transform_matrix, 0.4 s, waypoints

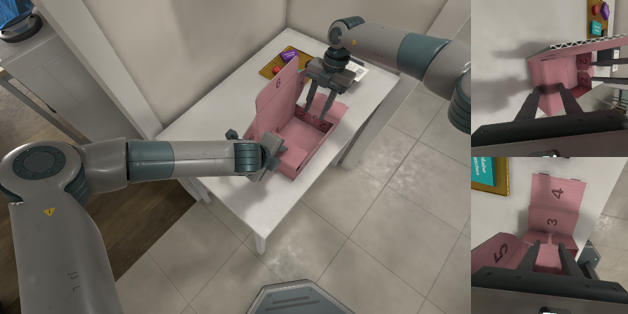R 771 -159 881, -16 17 -97, -75 -67 0, 48. L 629 -2 877, 38 -44 -82, 54 -61 58, 48. Base. Camera 288 115 1539, 48 2 -88, -14 -99 -10
right matrix: 0.648 -0.746 -0.155 0.771 -0.727 -0.666 0.168 -0.159 -0.229 0.004 -0.973 0.881; gripper: 0.048
left matrix: 0.750 0.542 0.380 0.629 0.662 -0.610 -0.435 -0.002 -0.004 0.577 -0.816 0.877; gripper: 0.048
base: 0.000 0.000 0.000

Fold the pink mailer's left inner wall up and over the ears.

right matrix: 0.646 -0.746 -0.159 0.770 -0.729 -0.665 0.161 -0.160 -0.226 0.012 -0.974 0.872; gripper: 0.049
left matrix: 0.750 0.623 0.224 0.636 0.662 -0.708 -0.248 -0.007 0.004 0.334 -0.942 0.869
